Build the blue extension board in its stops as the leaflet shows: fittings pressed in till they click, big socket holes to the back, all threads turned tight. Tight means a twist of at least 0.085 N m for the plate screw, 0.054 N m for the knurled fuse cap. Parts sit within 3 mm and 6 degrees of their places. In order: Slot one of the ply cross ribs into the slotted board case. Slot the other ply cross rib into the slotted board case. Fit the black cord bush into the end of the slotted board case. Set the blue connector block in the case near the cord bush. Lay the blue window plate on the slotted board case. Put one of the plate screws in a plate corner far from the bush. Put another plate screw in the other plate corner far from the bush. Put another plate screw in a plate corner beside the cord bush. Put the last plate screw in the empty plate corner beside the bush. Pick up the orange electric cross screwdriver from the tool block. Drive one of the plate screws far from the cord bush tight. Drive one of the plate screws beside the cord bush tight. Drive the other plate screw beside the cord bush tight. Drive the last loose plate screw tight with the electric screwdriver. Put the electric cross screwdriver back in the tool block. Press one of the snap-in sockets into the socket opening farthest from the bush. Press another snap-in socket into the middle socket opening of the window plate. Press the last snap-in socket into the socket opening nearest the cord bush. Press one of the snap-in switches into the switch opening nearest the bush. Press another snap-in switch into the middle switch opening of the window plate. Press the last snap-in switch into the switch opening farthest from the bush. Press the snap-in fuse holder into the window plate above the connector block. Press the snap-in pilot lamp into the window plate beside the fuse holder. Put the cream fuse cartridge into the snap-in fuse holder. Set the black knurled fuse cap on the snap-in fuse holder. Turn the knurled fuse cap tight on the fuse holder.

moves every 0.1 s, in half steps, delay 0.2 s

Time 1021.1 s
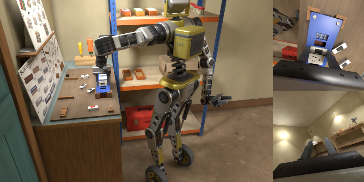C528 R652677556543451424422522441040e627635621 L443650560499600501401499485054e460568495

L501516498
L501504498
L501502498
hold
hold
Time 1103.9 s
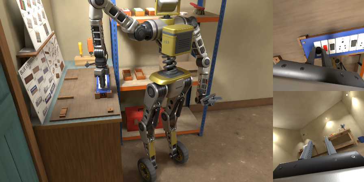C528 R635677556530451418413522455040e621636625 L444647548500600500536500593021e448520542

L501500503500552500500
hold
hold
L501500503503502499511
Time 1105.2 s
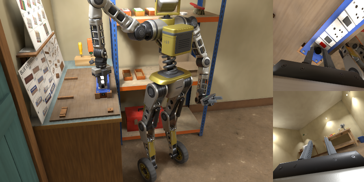C528 R635677556530451418413522455040e621636625 L444647548500600500578500562031e447520545

Le507502483
Le508502482
Le511502478
Le513504473
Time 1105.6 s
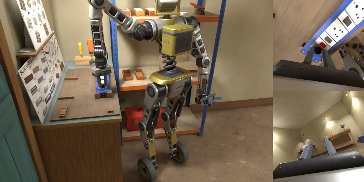C528 R634677556530451418413522455040e621636625 L444647548500600500578500562031e448520542

L500500500e514506469
Le518508464
Le522512457
Le525514453
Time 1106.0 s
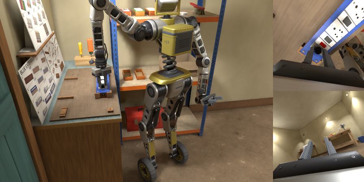C528 R635677556530451418413522455040e621635625 L444647548500600500578500562031e450521537

Le525516453
Le527520454
Le528522452
Le529526455
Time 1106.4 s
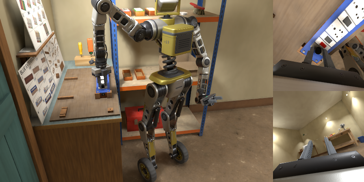C528 R635677556530451418413522455040e621635625 L444647548500600500578500562031e456524527

Le528528456
Le530530457
L500498500e531530461
L500486500e531512474
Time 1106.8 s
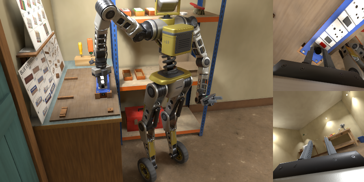C528 R635677556530451418413522455040e621636625 L444647548500600500578500562031e462529517

L499470502e530490491
L481460521
L457460545
L440462557
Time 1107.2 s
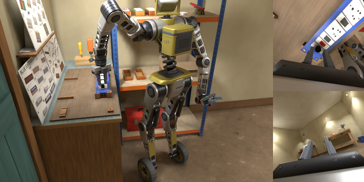C528 R635677556530451418413522455040e621636625 L444643549500600500578500563031e469532511

L435464559500500500540
L436464557500500500540
L436464556500500500538
L448470547
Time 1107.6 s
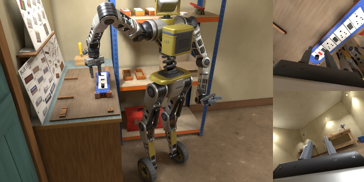C528 R635677556530451418413522455040e621636625 L431634561500600500578500562057e463534513

L463480532
L478488516
L492496506502500501500
hold
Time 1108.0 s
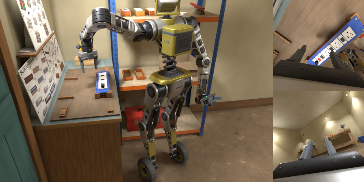C528 R635677556530451418413522455040e621636625 L421629569500600500578500562080e455539516

hold
L500500500
hold
hold
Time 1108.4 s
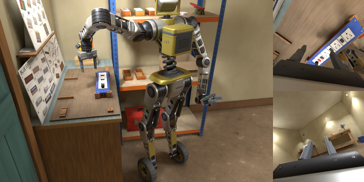C528 R635677556530451418413522455040e621636625 L421628570500600500578499562080e455540516

hold
hold
hold
hold
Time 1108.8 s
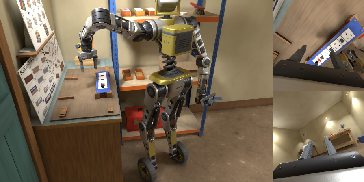C528 R635677556530451418413522455040e621636625 L421628570500600500578499562080e455540516

hold
hold
hold
hold
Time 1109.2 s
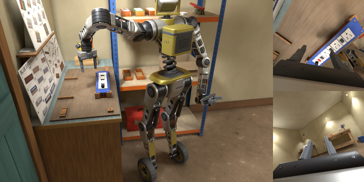C528 R635677556530451418413522455040e621636625 L421628570500600500578499562080e455540516

done
